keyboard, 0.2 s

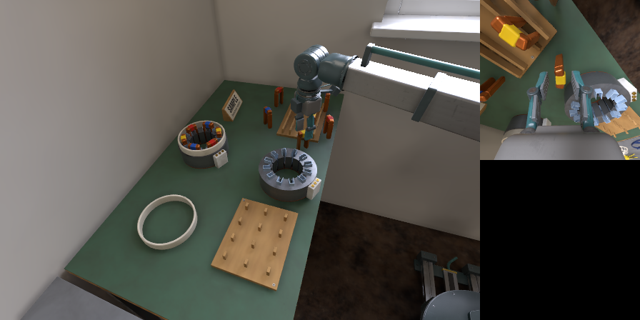R 160 538 654, 0 100 0, 39 0 -92, 41. Base. Camera 620, -6 70 71, 100 9 0

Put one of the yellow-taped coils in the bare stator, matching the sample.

> x29
